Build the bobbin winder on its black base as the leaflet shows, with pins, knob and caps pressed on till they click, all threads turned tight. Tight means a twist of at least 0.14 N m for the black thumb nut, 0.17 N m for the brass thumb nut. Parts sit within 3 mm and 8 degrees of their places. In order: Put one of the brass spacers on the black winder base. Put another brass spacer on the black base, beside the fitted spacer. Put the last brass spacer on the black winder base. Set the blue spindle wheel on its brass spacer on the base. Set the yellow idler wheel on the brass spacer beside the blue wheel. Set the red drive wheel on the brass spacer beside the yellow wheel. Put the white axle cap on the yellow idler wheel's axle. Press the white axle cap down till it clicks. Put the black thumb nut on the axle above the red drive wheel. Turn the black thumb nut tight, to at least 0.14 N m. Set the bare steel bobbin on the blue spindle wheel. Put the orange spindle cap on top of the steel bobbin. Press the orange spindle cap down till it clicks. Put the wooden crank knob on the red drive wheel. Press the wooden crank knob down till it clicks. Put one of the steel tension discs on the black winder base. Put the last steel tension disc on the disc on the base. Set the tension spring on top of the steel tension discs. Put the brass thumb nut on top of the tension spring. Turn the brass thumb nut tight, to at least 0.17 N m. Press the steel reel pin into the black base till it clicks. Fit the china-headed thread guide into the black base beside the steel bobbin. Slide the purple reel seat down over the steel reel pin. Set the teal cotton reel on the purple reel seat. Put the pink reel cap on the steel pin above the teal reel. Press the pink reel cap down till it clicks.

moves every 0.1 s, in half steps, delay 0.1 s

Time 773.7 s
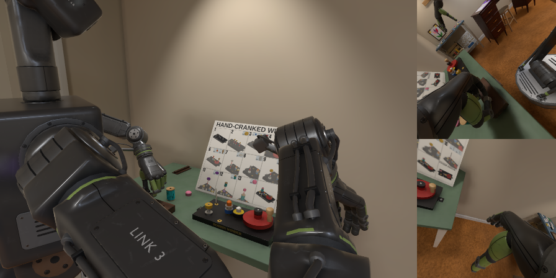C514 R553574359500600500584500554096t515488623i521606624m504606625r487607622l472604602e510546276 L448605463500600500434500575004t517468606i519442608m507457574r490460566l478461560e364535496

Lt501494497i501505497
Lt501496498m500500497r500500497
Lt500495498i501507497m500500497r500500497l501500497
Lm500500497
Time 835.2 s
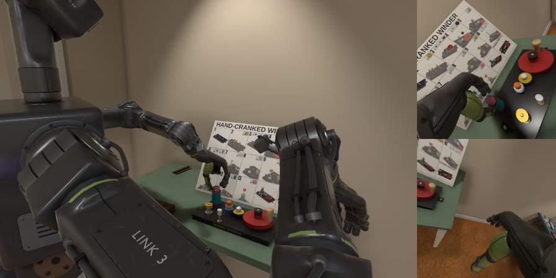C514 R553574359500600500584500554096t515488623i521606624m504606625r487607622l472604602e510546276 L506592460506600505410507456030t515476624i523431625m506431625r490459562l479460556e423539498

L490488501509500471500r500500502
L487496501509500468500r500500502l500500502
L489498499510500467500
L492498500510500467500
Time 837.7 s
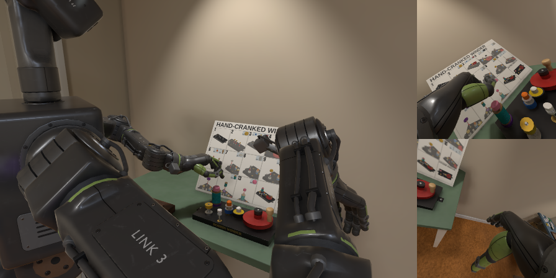C514 R553574359500600500584500554096t515488623i521606624m504606625r487607622l472604602e510546276 L504589461554582520427557462000t543430588i516436628m505448600r488447603l467440599e410551499

Lt490512498i501505499r501501491
Lt496504498m500501498r500500494l501501494
L499502499499502499500t498502499i500499500m500500496l500500495
L497508497i500501500
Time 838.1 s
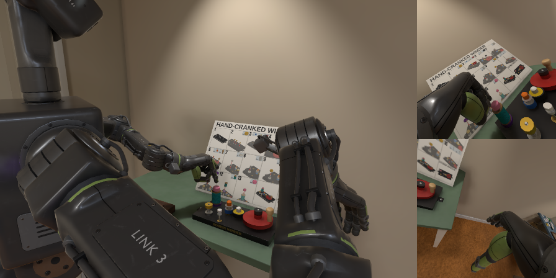C514 R553574359500600500584500554096t515488623i521606624m504606625r487607622l472604602e510546276 L504589461554582520427557462000t522455582i517451625m506457578r490460569l478462563e410551499

L497510497
L497504497
hold
hold
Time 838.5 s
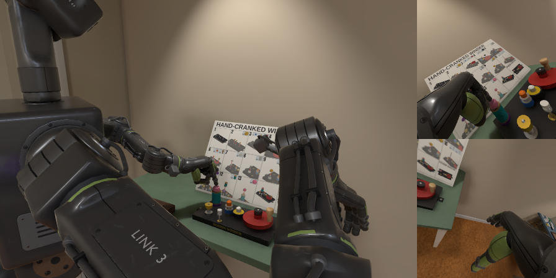C514 R553574359500600500584500554096t515488623i521606624m504606625r487607622l472604602e510546276 L504591460555582519427557462000t521456580i517452625m506456574r490460566l478462560e409553499

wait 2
L497504500
L496510501
L496512501
L496512501
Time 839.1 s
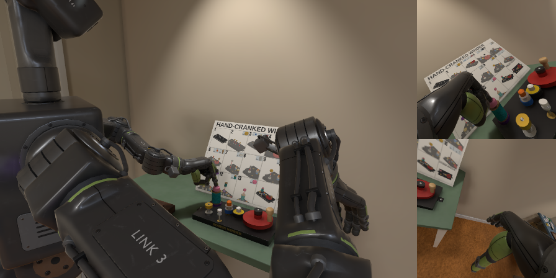C514 R553574359500600500584500554096t515488623i521606624m504606625r487607622l472604602e510546276 L504592460555582519427557462000t521456580i517452625m506456574r490460566l478462560e409553499

L496516501499500501500
L496520501
L496522501i500503499
L496524501i500504499
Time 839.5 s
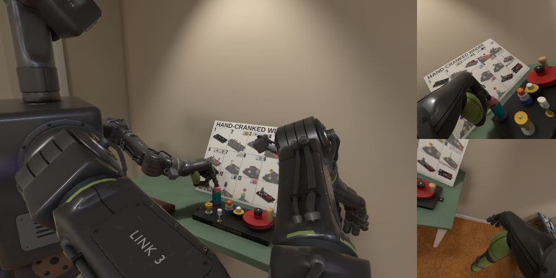C514 R553574359500600500584500554096t515488623i521606624m504606625r487607622l472604602e510546276 L504593460556581518428558462000t521456580i517447626m506456574r490460566l478462560e409554499

L496526501
L496526504i501506498
L497526505i501508498
Li502510497
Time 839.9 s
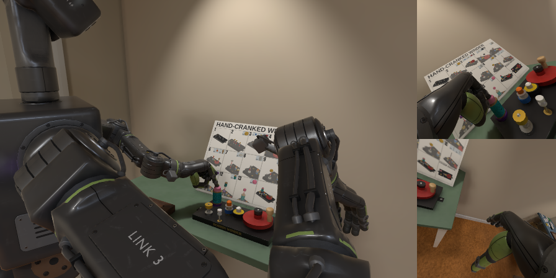C514 R553574359500600500584500554096t515488623i521606624m504606625r487607622l472604602e510546276 L503594459556580518428559463000t521456580i516444627m506456574r490460566l478462560e408555498

Li502512497
Li502513496
L501500504499500501500i502514496
L502498506498500504500i502514496
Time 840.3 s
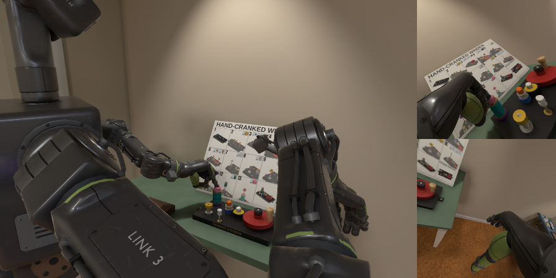C514 R553574359500600500584500554096t515488623i521606624m504606625r487607622l472604602e510546276 L503593459557580519428559463000t521456580i516447626m506456574r490460566l478462560e408555498

L505496506i502512496
L502478506i502509496
L500458503500498503500i501508497
L499464501i500501500
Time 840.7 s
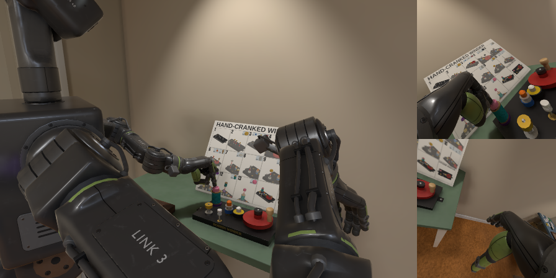C514 R553574359500600500584500554096t515488623i521606624m504606625r487607622l472604602e510546276 L504590460555582518427557462000t521456580i519460621m506456574r490460566l478462560e408554499

Li499494503
L497496500i499493503
hold
hold
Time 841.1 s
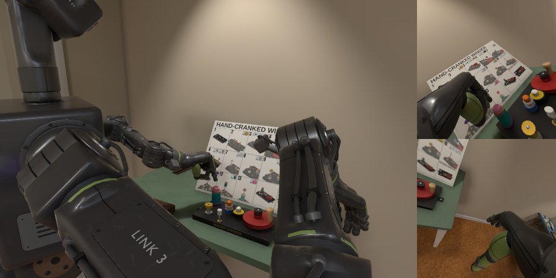C514 R553574359500600500584500554096t515488623i521606624m504606625r487607622l472604602e510546276 L504587460554582518427557462000t521456580i518454624m506456574r490460566l478462560e409552499

hold
L479494519497500508500e475478508
L458492540493498517500e447460515
L440490556490496522500e423450515
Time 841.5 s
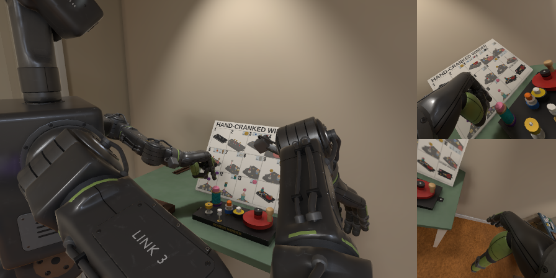C514 R553574359500600500584500554096t515488623i521606624m504606625r487607622l472604602e510546276 L502586463551584517425553461000t521456580i517452624m506456574r490460566l478462560e407550500

L433490563489494526500
L430490565488494529500
L430490565488496529500
L432490565488496529500
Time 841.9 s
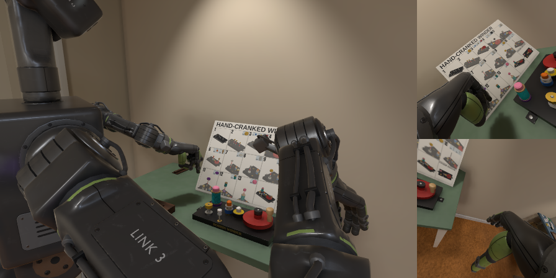C514 R553574359500600500584500554096t515488623i521606624m504606625r487607622l472604602e510546276 L487585476532594512418534454000t521456580i517452624m506456574r490460566l478462560e389540502

L432490565488494529500
L431492564488494529500
L434492564488496529500
L445494552490496525500
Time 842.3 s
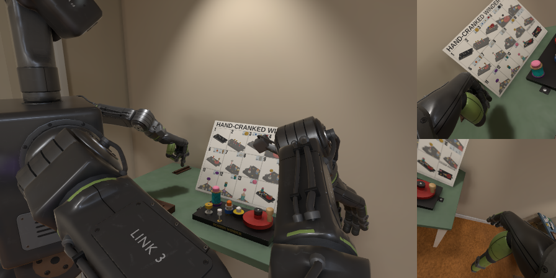C514 R553574359500600500584500554096t515488623i521606624m504606625r487607622l472604602e510546276 L471584490512599504415512449000t521456580i517452624m506456574r490460566l478462560e373534499

L458496537492496518500
L479496519
L494496505500500503500
hold
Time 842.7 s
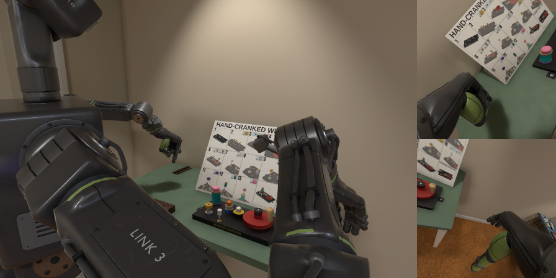C514 R553574359500600500584500554096t515488623i521606624m504606625r487607622l472604602e510546276 L464583497501600500415501447000t521456580i517452624m506456574r490460566l478462560e366532497

hold
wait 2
Lt500500502i499497501
Lt499502518i499482504m500499511r500501505l500500501
Lt497519538i500466504m499491531r499498527l501503514
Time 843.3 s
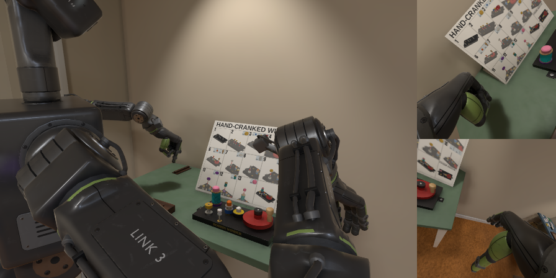C514 R553574359500600500584500554096t515488623i521606624m504606625r487607622l472604602e510546276 L464583497501600500415501447000t521456582i517451625m506456575r490460566l478462560e367532497

Lt495542541i502456501m498462547r498471551l499489539
Lt495552525i504461497m498441538r498443549l494458547
Li504471495m499455520r499442528l493437529
Lt499519498m500474502r500465507l496445504
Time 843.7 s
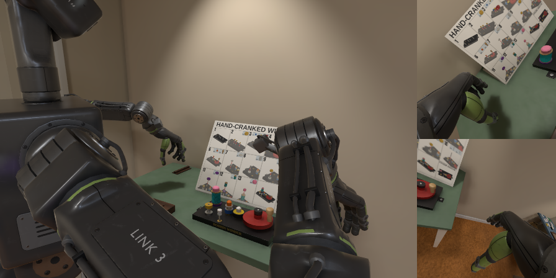C514 R553574359500600500584500554096t515488623i521606624m504606625r487607622l472604602e510546276 L464583497501600500415501447076t515500626i519406627m504412625r488423622l475439607e367532497

Lt500507498m500488499r500484498l500476495
Lr500490498l500490495
Ll500495497
Ll499496498
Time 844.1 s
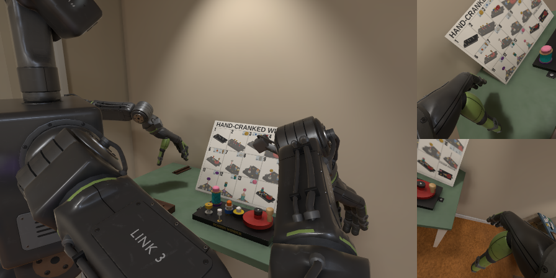C514 R553574359500600500584500554096t515488623i521606624m504606625r487607622l472604602e510546276 L464583497501600500415501447096t515512623i521397625m504394625r488395622l472399604e367532497

Li500497499
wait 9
Ll500499500
hold
hold
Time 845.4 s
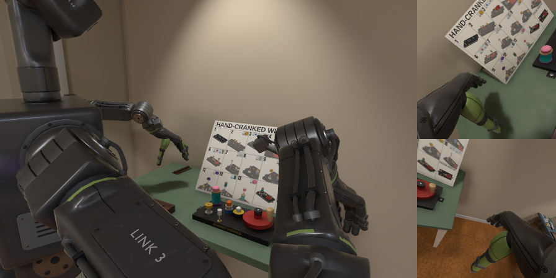C514 R553574359500600500584500554096t515488623i521606624m504606625r487607622l472604602e510546276 L464583497501600500415501447096t515512623i521395625m504394625r488393621l472396602e367532497

hold
hold
hold
hold
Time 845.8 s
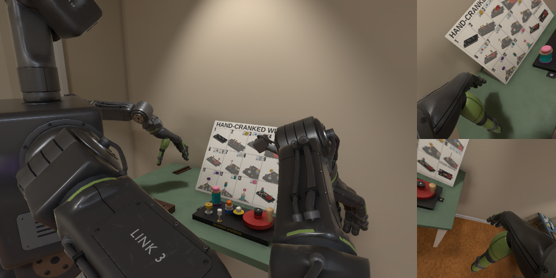C514 R553574359500600500584500554096t515488623i521606624m504606625r487607622l472604602e510546276 L464583497501600500415501447096t515512623i521395625m504394625r488393621l472397603e367532497

hold
hold
hold
hold
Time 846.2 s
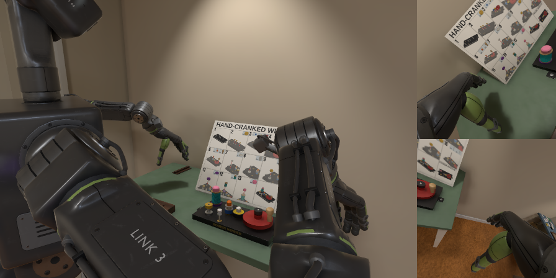C514 R553574359500600500584500554096t515488623i521606624m504606625r487607622l472604602e510546276 L464583497501600500415501447096t515512623i521395625m504394625r488393621l472397603e367532497

done
